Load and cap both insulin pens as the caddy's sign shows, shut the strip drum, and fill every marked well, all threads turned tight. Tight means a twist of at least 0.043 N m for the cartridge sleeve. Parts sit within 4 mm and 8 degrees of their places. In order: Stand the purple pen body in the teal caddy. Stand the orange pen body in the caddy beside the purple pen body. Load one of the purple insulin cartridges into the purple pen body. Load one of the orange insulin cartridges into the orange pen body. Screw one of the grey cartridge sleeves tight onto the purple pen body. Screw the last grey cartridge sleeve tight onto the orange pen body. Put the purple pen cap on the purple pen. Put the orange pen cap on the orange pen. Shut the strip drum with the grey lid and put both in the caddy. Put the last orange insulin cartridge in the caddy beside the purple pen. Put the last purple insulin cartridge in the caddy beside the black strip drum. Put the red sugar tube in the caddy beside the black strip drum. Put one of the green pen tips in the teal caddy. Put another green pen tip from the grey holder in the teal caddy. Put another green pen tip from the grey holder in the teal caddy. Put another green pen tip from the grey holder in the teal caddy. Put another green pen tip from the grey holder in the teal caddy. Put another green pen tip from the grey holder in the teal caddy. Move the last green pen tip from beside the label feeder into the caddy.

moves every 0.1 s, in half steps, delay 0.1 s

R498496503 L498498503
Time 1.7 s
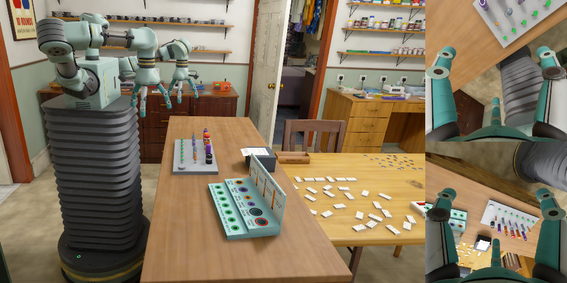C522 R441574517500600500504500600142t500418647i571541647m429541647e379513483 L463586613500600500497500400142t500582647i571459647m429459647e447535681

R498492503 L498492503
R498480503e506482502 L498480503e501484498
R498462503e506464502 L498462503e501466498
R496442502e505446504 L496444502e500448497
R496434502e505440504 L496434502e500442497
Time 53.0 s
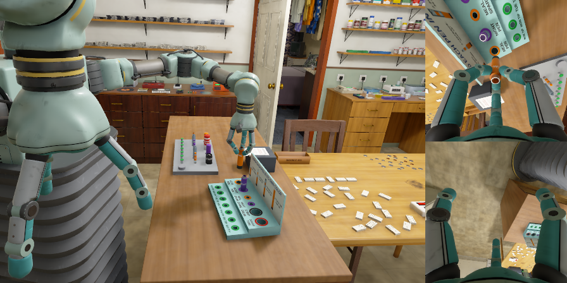C522 R460551322500600500517500598142t500418647i571541647m429541647e394490296 L530609494499600501403500477016t500515646i514492646m486492646e473536534

L500554497
L497530500t500491495i487508493m514507493
Li488507493m513507493
Lt500492496i489507494m512506494
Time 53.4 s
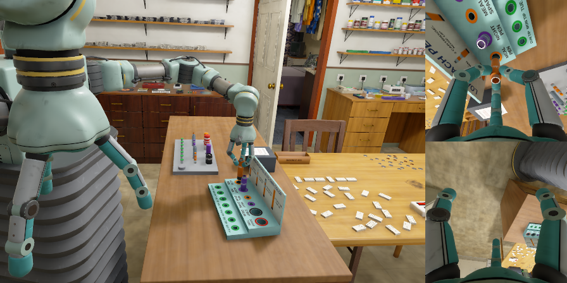C522 R460551322500600500517500598142t500418647i571541647m429541647e394490296 L530617494500600500402500478016t500515646i514492646m486492646e474540533

Li488507494
Lt500491496i487508493m514507493
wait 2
L498498503
hold
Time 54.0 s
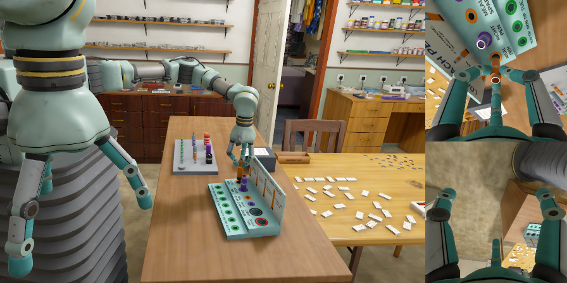C522 R460551322500600500517500598142t500418647i571541647m429541647e394490296 L530616494500600500402500478016t500515646i514492646m486492646e473540533

hold
hold
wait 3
L497500500
L497504500
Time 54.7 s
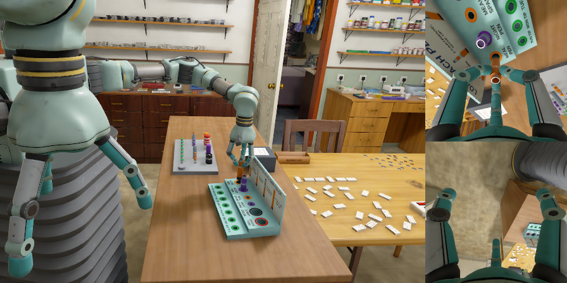C522 R460551322500600500517500598142t500418647i571541647m429541647e394490296 L530617494500600500402500478016t500515646i514492646m486492646e473540533

L497510500
L497512500
L497512500
L497512500
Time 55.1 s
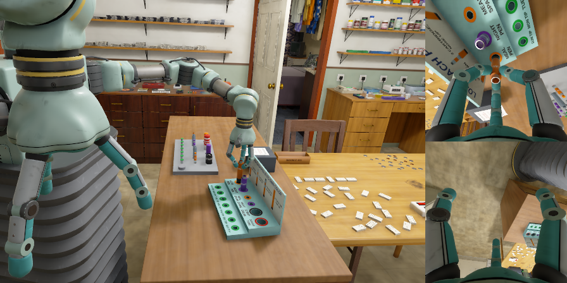C522 R460551322500600500517500598142t500418647i571541647m429541647e394490296 L530619494500600500402500478016t500515646i514492646m486492646e474541533

L497512500
L497512500
L497510500
L497510500
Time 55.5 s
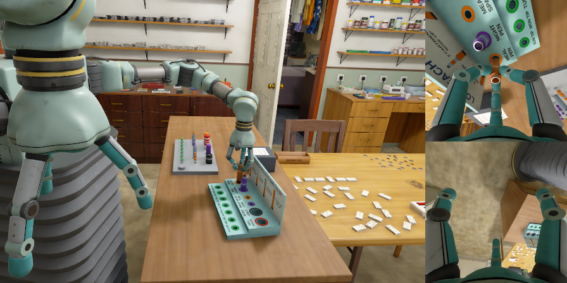C522 R460551322500600500517500598142t500418647i571541647m429541647e394490296 L530621494500600500403500478016t500515646i514492646m486492646e474543533

L497512500
L497512500i487507493m513507493
L497512500
L497510500
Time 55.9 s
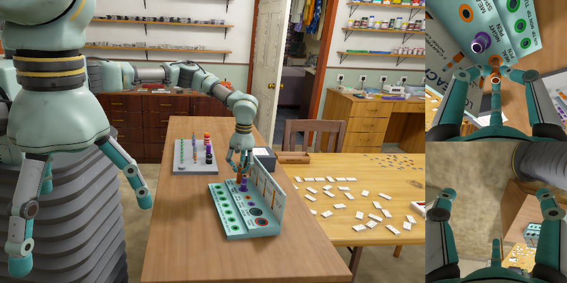C522 R460551322500600500517500598142t500418647i571541647m429541647e394490296 L530624494500600500403500478016t500515646i514492646m486492646e474544533

L497512500
L497512500
L497510500
hold
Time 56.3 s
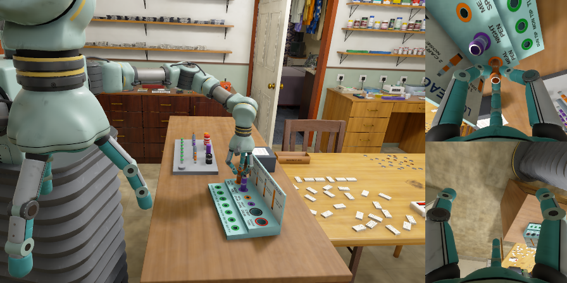C522 R460551322500600500517500598142t500418647i571541647m429541647e394490296 L530626494500600500402500478016t500515646i514492646m486492646e474545532

hold
hold
L498498499500502500500t500493497i490505495m510505495
Lt500498499i497502499m503502499
Lt500501500i501500500m499500500
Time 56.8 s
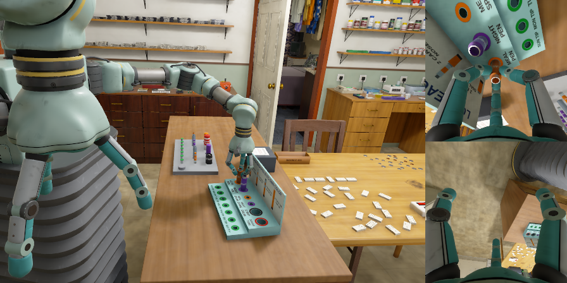C522 R460551322500600500517500598142t500418647i571541647m429541647e394490296 L530627494500600500402500479016t500515646i514492646m485492646e474546532

L497496500t500502500i502499500m498499500
L497494500t500503500i503498500m498498500
L497488500t500504500i503498500m497498500
L499476502t500504500
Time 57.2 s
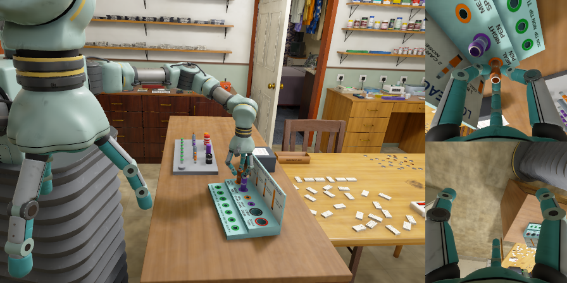C522 R460551322500600500517500598142t500418647i571541647m429541647e394490296 L530626494500600500402500479022t500518646i517490646m483491646e474545532

L497460500t500503500
L496438502t500502500m499499500
L496418502t500501500
L495398503500498500500t500496499i496502498m505503498
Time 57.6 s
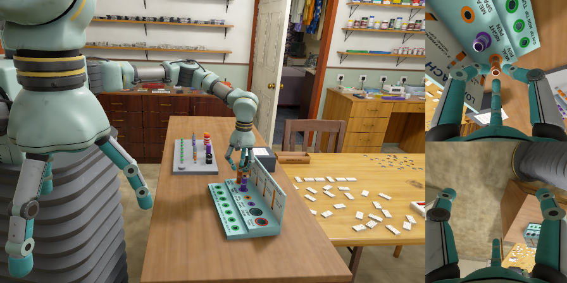C522 R460551322500600500517500598142t500418647i571541647m429541647e394490296 L530617494500600500402500479028t500522646i519489646m481489646e473540534

L493386509500496500500t500498500i498501500m502501500
L486388517500490500500t500496499i495503498m505503498
L480402528500482500500t500500501i500500501m499500501
L473428540500474500500t500497499i497502499m504502499
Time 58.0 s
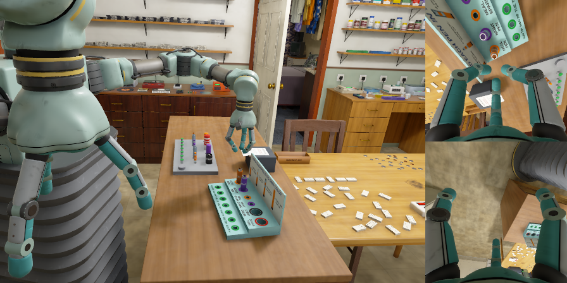C522 R460551322500600500517500598142t500418647i571541647m429541647e394490296 L528599496500600500404500474020t500518646i515491645m485491645e470531537

L468452554500468500500t500501501i502499502m498499502
L463478563500462500500i502499501
L458496569500456500500
L456508572500454500500t500501500m499499500
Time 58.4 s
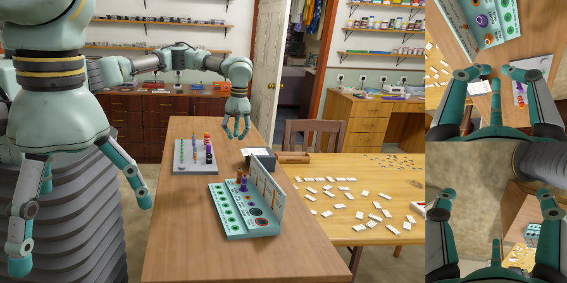C522 R460551322500600500517500598142t500418647i571541647m429541647e394490296 L523593506500600500411500454022t500519647i517490646m483491647e463530544

L456514572500454500500
L456516572500454500500
L457518573500454500500
L456516572500454500500
